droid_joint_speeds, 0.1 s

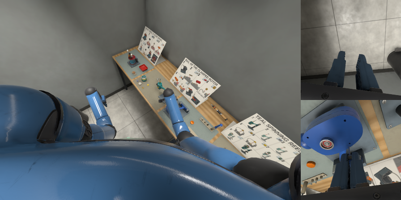R joints -24 16 78 -22 -92 85, 532 -105 129, 17 -34 -92, 89 46 0, 7. L joints 43 9 91 0 -99 -13, 382 497 132, 0 0 -100, -50 86 0, 23. Torso joints 830. Base. Camera 95 15 936, 47 10 -88, 21 -98 0

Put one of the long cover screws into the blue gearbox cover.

[0.00, 0.02, -0.06, 0.02, 0.02, 0.01, 0.95, 0.00, 0.01, -0.02, 0.00, 0.01, 0.00, 0.75, 0.000, 0.000, 0.000, 0.00]
